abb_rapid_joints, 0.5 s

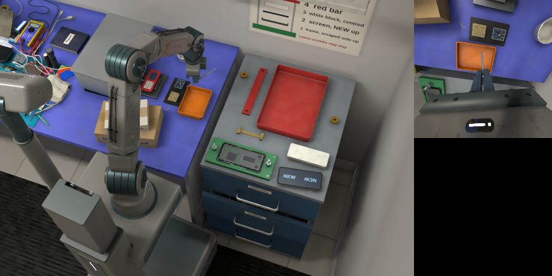R joints -19 27 -24 103 13 52 59, 558 1 135, 1 0 -100, 94 35 1, 4. Torso joints 427. Base. Camera -461 -603 1689, 44 25 -86, 43 -90 -4
MoveAbsJ [-18.5,27.2,-23.7,102.9,13.5,52.1,58.6], vmax, fine, tool0;
g_MoveTo 4.4;
Set_torso [427.2];
Set_base [0.0,0.0,0.0];

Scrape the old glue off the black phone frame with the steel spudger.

MoveAbsJ [-18.5,31.7,-17.5,94.0,10.9,55.6,45.6], vmax, fine, tool0;
g_MoveTo 0.2;
